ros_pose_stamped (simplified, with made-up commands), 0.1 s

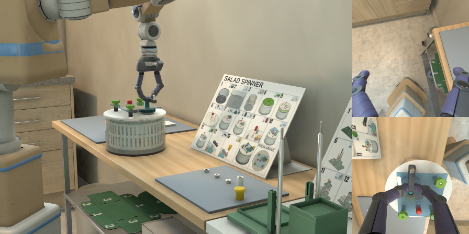R 424 -311 195, -1 1 -100, -78 62 1, 6, tips 0 -10 143, 0 13 144. L 420 272 250, 34 31 -89, 67 -74 0, 126, tips 0 95 133, 0 -94 134. Base. Camera -1197 -1069 500, 91 37 -21, 37 -93 -1
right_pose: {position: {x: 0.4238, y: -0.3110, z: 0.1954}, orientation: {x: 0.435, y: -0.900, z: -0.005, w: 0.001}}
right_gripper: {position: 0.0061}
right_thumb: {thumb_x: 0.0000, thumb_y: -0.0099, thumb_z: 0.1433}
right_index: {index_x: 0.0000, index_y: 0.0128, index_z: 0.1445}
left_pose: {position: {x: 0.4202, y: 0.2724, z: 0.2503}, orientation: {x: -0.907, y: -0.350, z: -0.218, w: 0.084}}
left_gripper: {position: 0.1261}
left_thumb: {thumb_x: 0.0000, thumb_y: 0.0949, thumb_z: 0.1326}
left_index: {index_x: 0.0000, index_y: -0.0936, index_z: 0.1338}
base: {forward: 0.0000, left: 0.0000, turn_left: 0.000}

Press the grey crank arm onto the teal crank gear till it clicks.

right_pose: {position: {x: 0.4241, y: -0.3102, z: 0.1976}, orientation: {x: 0.435, y: -0.900, z: -0.004, w: 0.000}}
right_gripper: {position: 0.0000}
right_thumb: {thumb_x: 0.0000, thumb_y: 0.0273, thumb_z: 0.1157}
right_index: {index_x: 0.0000, index_y: -0.0392, index_z: 0.0984}
left_pose: {position: {x: 0.4199, y: 0.2721, z: 0.2508}, orientation: {x: -0.907, y: -0.350, z: -0.219, w: 0.084}}
left_index: {index_x: 0.0000, index_y: -0.0946, index_z: 0.1331}
